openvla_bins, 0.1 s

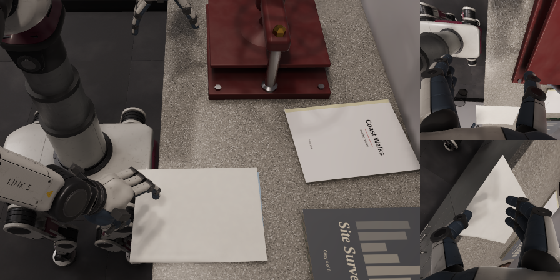R -151 130 865, 35 21 91, 56 -83 -2, 63, tips 0 -44 145, 23 37 147, 0 37 147, -23 37 147. L -112 -292 1061, -1 57 82, 100 -1 2, 126, tips 0 76 145, 23 -74 147, 0 -74 147, -23 -74 146. Camera 856, 1 -57 -82

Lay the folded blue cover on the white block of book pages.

122 129 129 133 136 135 116 128 130 127 128 125 128 128 125 128 128 125 128 128 128 128 128 128 128 255 128 128 128 128 128 128 128 128 128 128 128 128
